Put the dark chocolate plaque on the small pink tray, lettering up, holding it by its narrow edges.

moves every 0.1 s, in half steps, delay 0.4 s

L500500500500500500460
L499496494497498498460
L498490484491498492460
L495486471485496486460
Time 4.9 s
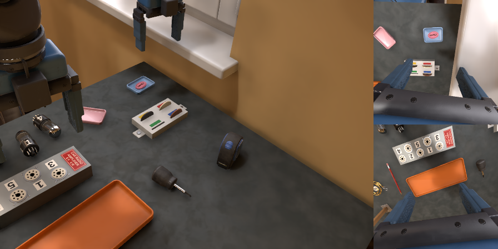C543 R458589332500600500581500559094e387540368 L495606435500600500580500559094e423573459

L494486458479494481470
L492492450475494479500
L491500444475492479500
L491514441475492479500
L492530442474494478500
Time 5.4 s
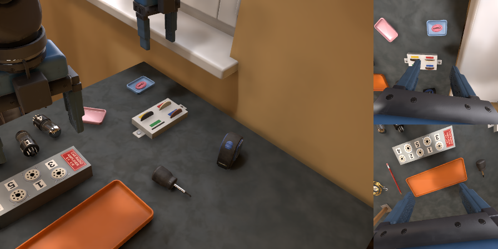C543 R458589332500600500581500559094e387540368 L494604430508599492579499562056e420573460

L494548448474494478500
L493564452475494479500
L492576461477494480500
L493584471479494481500
L495578482483494486500
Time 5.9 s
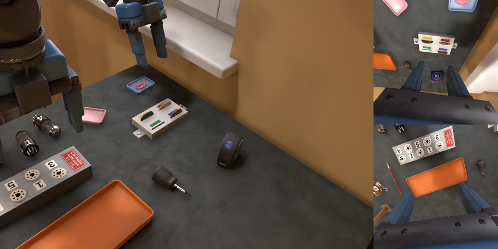C543 R458589332500600500580500559094e387540368 L492610413531590468574499568047e404573467

L497560491488496490500
L498536496
L500514500
L502502501498500499500
hold
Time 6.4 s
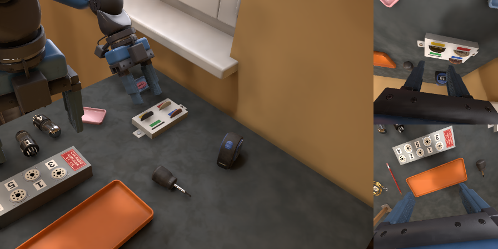C543 R458589332500600500580500559094e387540368 L491630406545578456570500572047e396572472

hold
L502508497
L505522492
L505528492
L503524495500500500497
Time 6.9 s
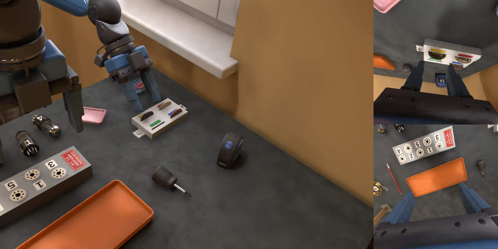C543 R458589332500600500580500559094e387540368 L491632406546576455570500572047e396572472

L502516497
L500510500
L499506502500500500497
hold
L500500500500500500497
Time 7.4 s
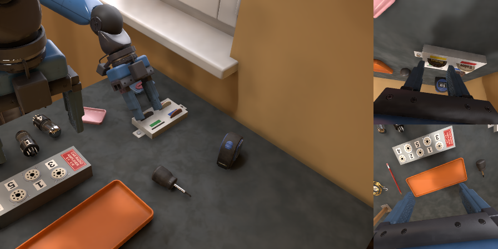C543 R458589332500600500580500559094e387540368 L492638404546576455570500572045e399572471

hold
L500498500500500500497
hold
hold
L498498499
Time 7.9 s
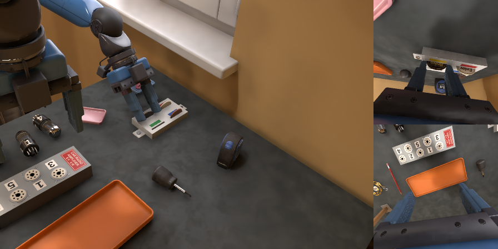C543 R458589332500600500580500559094e387540368 L492639404546576455570500572039e399572471

L498492499
L500484500
L500478500
L497478501504504501500
L496480499511514505500
L488480500517520507500
L478478500520524506500
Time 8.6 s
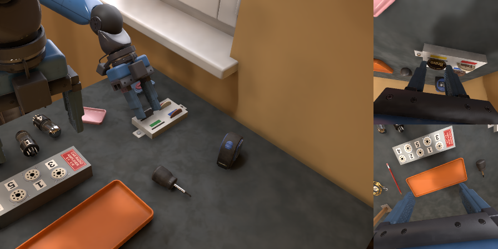C543 R458589332500600500580500559094e387540368 L492636404546576455570500572039e399572471

L467482500521528509500
L458486501521528509500
L452490504522528507500
L446494505522528507500
L443498503521528509500
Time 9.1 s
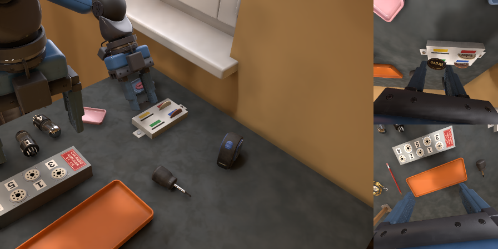C543 R458589332500600500580500559094e387540368 L488630404535584459581495559039e400572470

L442502505521528509500
L442506505521528509500
L445510504522528507500
L449514505522526507500
L452518504522526510500
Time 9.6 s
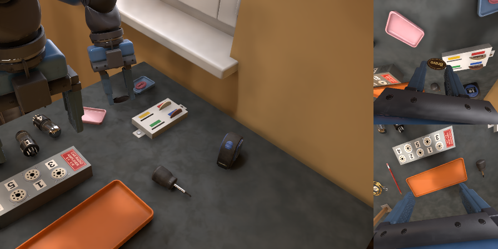C543 R458589332500600500580500559094e387540368 L472629405517594472595492530039e400572472

L459520504522528510500
L469524504521528509500
L477524502517524507500
L488518500514518504500
L494512501509510504500
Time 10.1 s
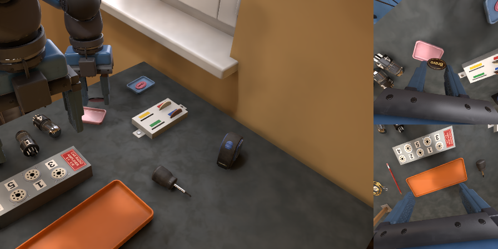C543 R458589332500600500580500559094e387540368 L459632406506599488600495506039e402572473

L500504500503504502500
hold
hold
L499502502
L497514501
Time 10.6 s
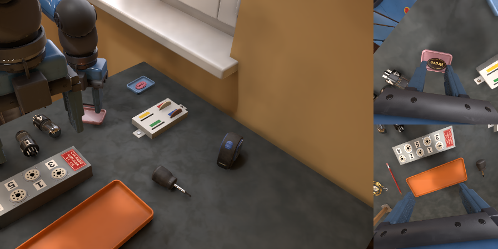C543 R458589332500600500580500559094e387540368 L455638407500600501599500488039e406573470

L497524501500498500500
L500522500
L501516498
L501512498
L498510499
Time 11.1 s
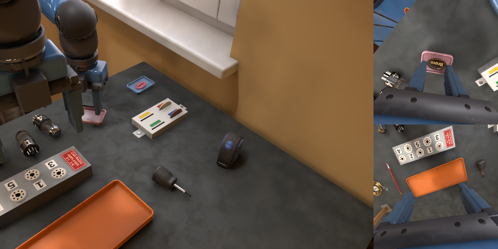C543 R458589332500600500580500559094e387540368 L455640407500600501599500488039e406573470

L498508499
L500506500
hold
hold
L500500500
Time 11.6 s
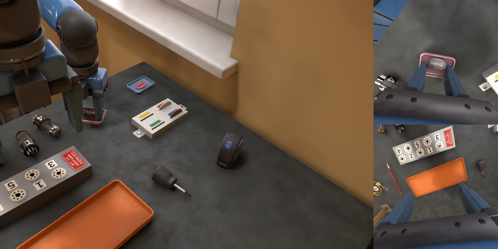C543 R458589332500600500580500559094e387540368 L455644407500600501599500489039e407573469

hold
L500500500498500499503
hold
hold
hold
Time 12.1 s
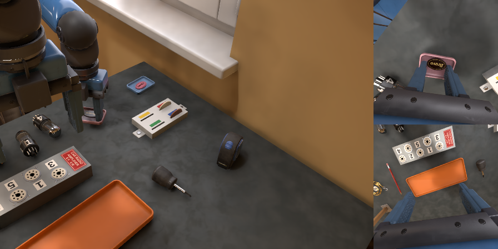C543 R458589332500600500580500559094e387540368 L455644407500600501599500489039e407573469

hold
hold
L500492500
L500484500
L499468502
L499452502500500500540
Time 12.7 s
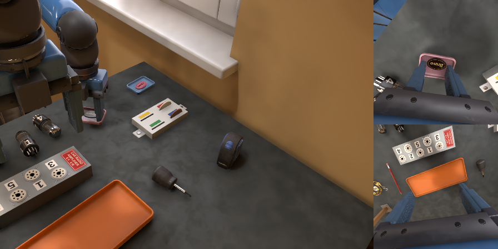C543 R458589332500600500580500559094e387540368 L455644407500600500599500489042e406573469

L500438500502500501540
L500430500502500501540
L500436500500500500540
L500452500500500500529
L500476500
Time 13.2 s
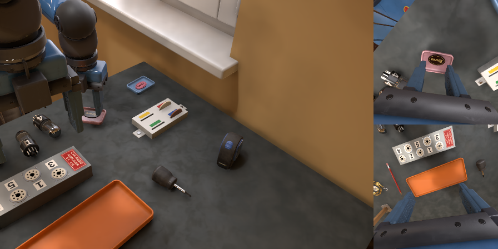C543 R458589332500600500580500559094e387540368 L455636407500600500599500489043e406573470

hold
hold
hold
hold
hold
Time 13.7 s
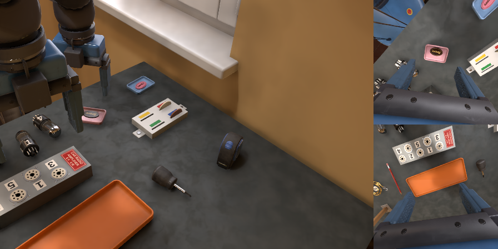C543 R458589332500600500580500559094e387540368 L455623407500600500599500489094e406573470

hold
hold
hold
hold
hold
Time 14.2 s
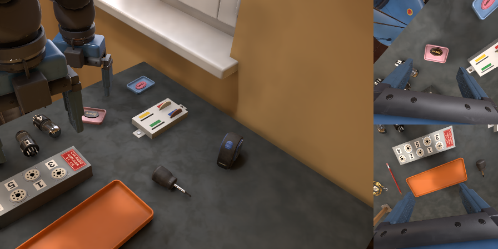C543 R458589332500600500580500559094e387540368 L455623407500600500599500489094e406573469

hold
hold
hold
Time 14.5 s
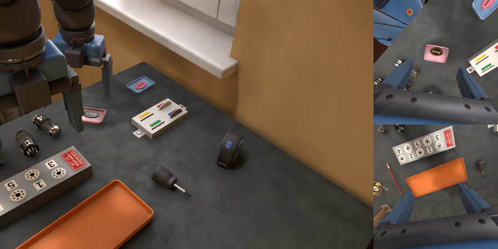C543 R458589332500600500580500559094e387540368 L455623407500600500599500489094e406573469

hold
hold
hold
hold
hold
hold
L500498500
done
